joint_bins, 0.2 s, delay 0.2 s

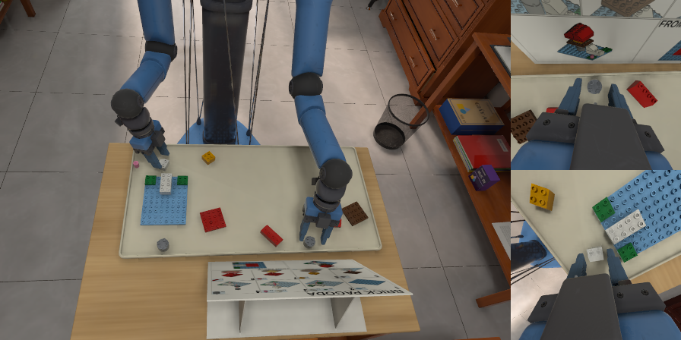R joints 11 -9 119 17 -106 -73, 392 -210 53, 12 26 -96, 92 -39 1, 41. L joints 4 23 78 6 -79 -16, 662 229 56, 39 -8 -92, -21 -98 0, 52. Torso joints 691. Base. Camera 986 -70 949, -52 14 -84, 8 99 12

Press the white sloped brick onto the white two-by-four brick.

128 127 122 128 134 126 3 128 128 128 128 128 128 140 128 128 128 128
